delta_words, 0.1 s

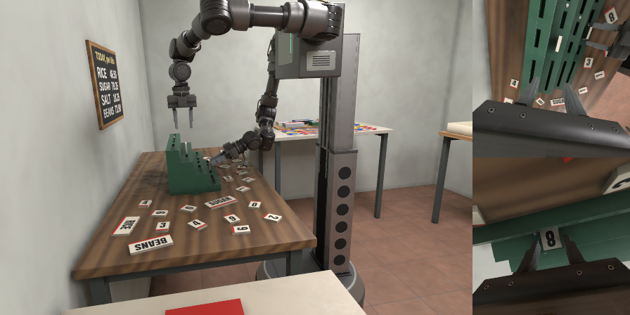R -123 359 1307, -90 41 -16, 18 -1 -98, 45. L -217 163 1160, -1 100 1, 98 0 19, 47. Base. Camera 419, -1 25 97, 100 4 0

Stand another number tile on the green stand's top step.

R right 21 up 12 away 6 tipaway 0 L right 3 down 7 near 10 tipaway 4 ccw 5 tipleft 3
